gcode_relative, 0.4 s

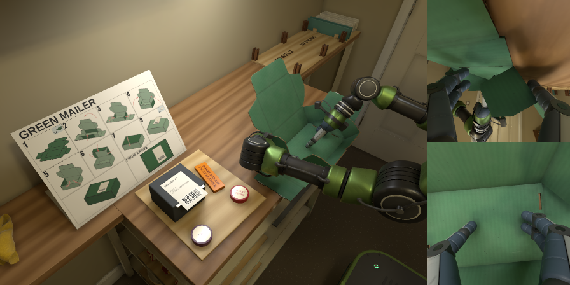R 567 -23 22, 35 -3 -94, 2 -100 4, 77, tips 0 -47 146, 12 46 147, -12 46 146. L 615 132 37, -26 -77 -59, 95 -32 0, 100, tips 0 60 145, 12 -58 147, -12 -57 147. Base. Camera 317 808 720, 49 -54 -68, -74 -68 1

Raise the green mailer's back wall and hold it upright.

T1 G91 G1 X0.0 Y0.0 Z0.0 A0.0 B0.0 C0.0 S80.1
T2 G91 G1 X-5.2 Y3.5 Z-9.8 A-2.6 B-9.4 C-2.5 S98.9
